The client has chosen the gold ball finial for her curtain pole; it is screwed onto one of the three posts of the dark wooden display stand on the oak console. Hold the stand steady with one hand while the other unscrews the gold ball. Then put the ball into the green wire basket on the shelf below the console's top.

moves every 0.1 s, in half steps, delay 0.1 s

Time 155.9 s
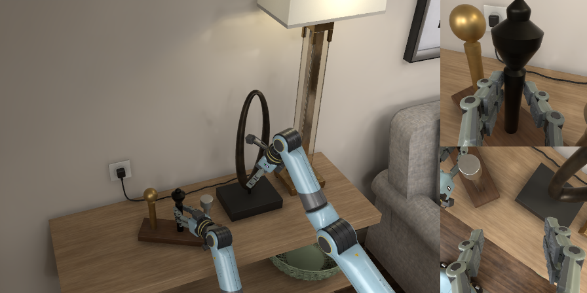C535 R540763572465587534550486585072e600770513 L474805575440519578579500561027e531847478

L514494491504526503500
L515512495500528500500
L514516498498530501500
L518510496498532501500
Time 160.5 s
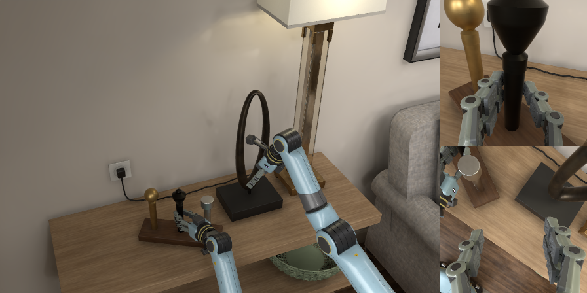C535 R540763572466587534550486585072e600771513 L474811576439517577579501562025e532850476

L500460504
L501458502
L500466500
hold
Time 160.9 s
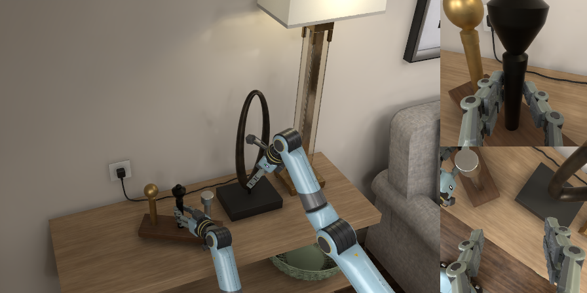C535 R540763572466587534550486585072e600771513 L474805576439518577579501562025e531847478

hold
L501494502
hold
hold
L501496502504500503500
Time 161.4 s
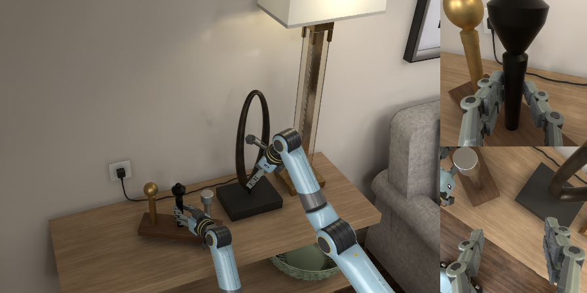C535 R540763573466587534550486585072e600771513 L474804576439518577579501562025e531846478

hold
L503496501503502501500
L504494500503508501500
L506494499504514503500
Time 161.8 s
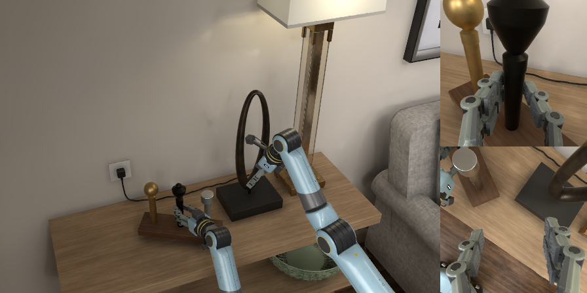C535 R540763573466587534550486585072e600771513 L474804576441517579580501560025e531847478

L507496497504518503500
L512496497503522501500
L515494495503524501500
L518494491503526501500
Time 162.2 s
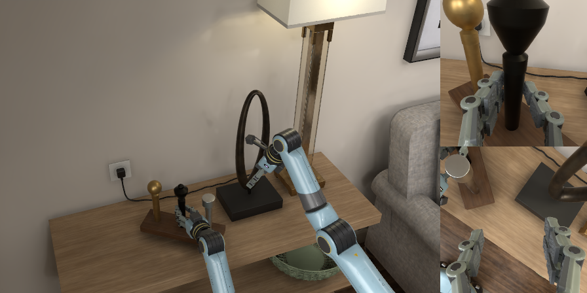C535 R540763573466587534550487585072e600771513 L476804575455517587589500546025e527850476

L520496491503528501500
L523496489503530501500
L524494486504532503500
L528494484503534501500
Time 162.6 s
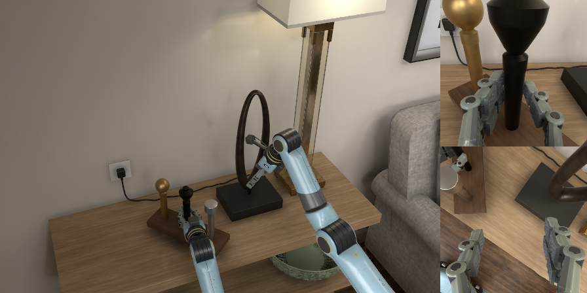C535 R540763573466587534550487585072e600771513 L481804573476517596597501524025e520853473

L529494482503534501500
L528496480503536501500
L527496478503536501500
L527496478503536501500
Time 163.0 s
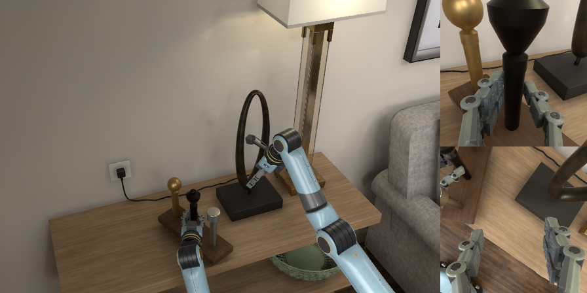C535 R540763573466587534550486585072e600771513 L487804568504517598600501496025e511855469

L525494479503536501500
L523494478502536499500
L521496475502536499500
L519496475502536499500
